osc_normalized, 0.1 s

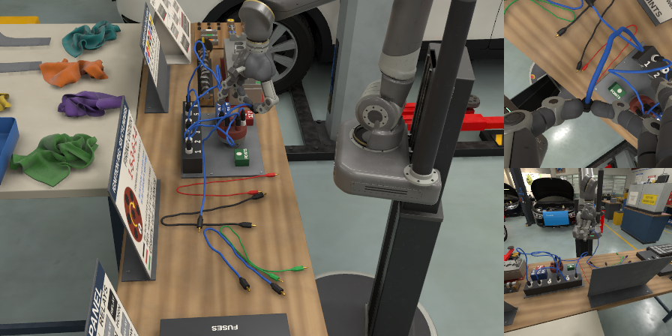R 408 64 300, 2 3 -100, 83 -56 0, 9, tips 0 -18 158, 30 95 176, 0 14 160, -30 94 176. Base. Camera 198 1501 1171, 11 -79 -60, -99 -17 3

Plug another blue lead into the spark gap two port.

[0.075, -0.044, 0.000, 0.042, -0.027, 0.105, 1.00, 0.000, 0.000, 0.000, 0.000, 0.000, 0.000, 0.000, 0.000, 0.000, 0.000, 0.000, 0.000, 0.000, 0.000, 0.000]
